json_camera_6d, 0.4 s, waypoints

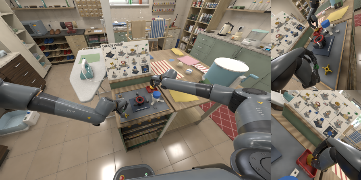R 157 -41 796, -6 63 78, -45 -71 54, 12, tips 17 33 124, 25 61 125, 6 61 124, -13 41 62. L -87 146 632, 0 70 71, -38 66 -65, 4, tips 17 -33 107, 25 -60 108, 6 -46 63, -14 -43 56. Base. Head -6 46. Camera 620, 0 -70 -71
{"right": {"position": [0.157, -0.041, 0.796], "rotation": [-0.889, 0.322, -0.327, -0.455, -0.708, 0.540], "gripper": 0.012, "thumb": [0.017, 0.033, 0.124], "index": [0.025, 0.061, 0.125], "middle": [0.006, 0.061, 0.124], "ring": [-0.013, 0.041, 0.062]}, "left": {"position": [-0.087, 0.146, 0.632], "rotation": [0.924, 0.273, -0.266, -0.381, 0.656, -0.651], "gripper": 0.004, "thumb": [0.017, -0.033, 0.107], "index": [0.025, -0.060, 0.108], "middle": [0.006, -0.046, 0.063], "ring": [-0.014, -0.043, 0.056]}, "base": [0.000, 0.000, 0.000], "head": [-0.111, 0.794]}

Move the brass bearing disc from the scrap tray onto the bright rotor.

{"right": {"position": [0.158, -0.040, 0.795], "rotation": [-0.889, 0.321, -0.327, -0.454, -0.707, 0.541], "gripper": 0.025, "thumb": [0.017, 0.026, 0.124], "index": [0.025, 0.067, 0.125], "middle": [0.006, 0.068, 0.125], "ring": [-0.013, 0.040, 0.066]}, "left": {"position": [-0.087, 0.146, 0.632], "rotation": [0.924, 0.273, -0.266, -0.381, 0.656, -0.651], "gripper": 0.000, "thumb": [0.018, -0.036, 0.106], "index": [0.025, -0.056, 0.106], "middle": [0.006, -0.046, 0.063], "ring": [-0.013, -0.043, 0.056]}, "base": [0.000, 0.000, 0.000], "head": [-0.113, 0.794]}
